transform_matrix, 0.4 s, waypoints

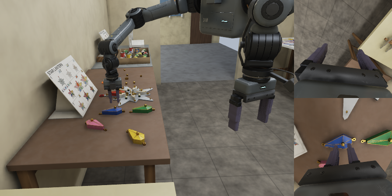R 532 -245 79, 0 0 -100, -98 22 0, 29. L 300 450 244, 0 0 -100, 100 0 0, 94. Base. Camera 742 837 545, -32 -86 -39, -93 36 -4
right matrix: -0.217 -0.976 -0.001 0.532 -0.976 0.217 -0.002 -0.245 0.002 0.000 -1.000 0.079; gripper: 0.029
left matrix: 0.000 1.000 0.003 0.300 1.000 0.000 0.001 0.450 0.001 0.003 -1.000 0.244; gripper: 0.094
base: 0.000 0.000 0.000

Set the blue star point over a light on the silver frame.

right matrix: -0.217 -0.976 0.000 0.533 -0.976 0.217 -0.002 -0.243 0.002 0.000 -1.000 0.044
